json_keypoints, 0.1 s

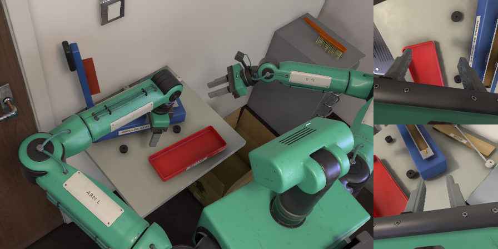R 595 -228 136, 41 70 -58, 86 -51 0, 35. L 517 61 169, 4 14 -99, 94 -35 -1, 77. Base. Camera -94 466 1216, 45 -40 -80, -53 -84 12
{"right": {"points": [544.8, -312.2, 205.0, 571.1, -213.9, 135.8, 618.1, -241.6, 135.8]}, "left": {"points": [512.0, 43.7, 287.5, 562.5, 43.8, 168.2, 471.0, 77.5, 169.4]}, "base": [0.0, 0.0, 0.000]}

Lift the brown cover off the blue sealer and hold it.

{"right": {"points": [544.6, -312.2, 205.2, 570.9, -213.9, 136.0, 617.9, -241.5, 136.0]}, "left": {"points": [553.5, 20.7, 276.3, 597.7, 19.5, 156.7, 515.3, 45.9, 157.3]}}
